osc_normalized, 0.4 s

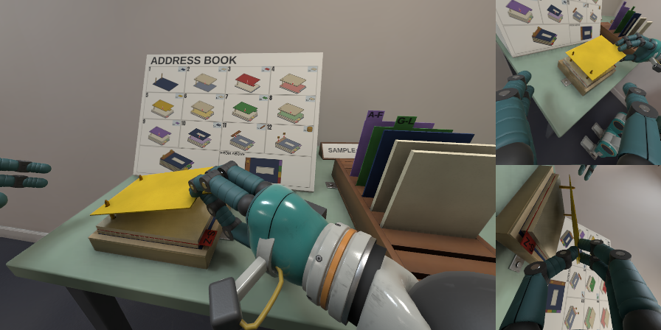R 390 83 94, 60 80 -7, -6 13 99, 0, tips 0 -6 144, 12 6 145, -12 5 146. L 362 315 106, 52 -73 -43, -71 -66 26, 126, tips 0 75 145, 12 -74 147, -12 -74 147. Base. Head 6 27. Camera 197 10 232, 89 10 -45, 11 -99 0

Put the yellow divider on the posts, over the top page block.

[-0.001, 0.001, -0.099, 0.000, 0.000, 0.000, 1.00, 0.000, 0.000, 0.000, 0.000, 0.000, 0.000, 0.000, 0.000, 0.000, 0.000, 0.000, 0.000, 0.000, 0.000, 0.000, -1.00, 0.000, 0.000, 0.000, 0.000, 0.000, 0.000, 0.000, 0.000, 0.000, 0.000, 0.000, 0.000, 0.000, 0.000]
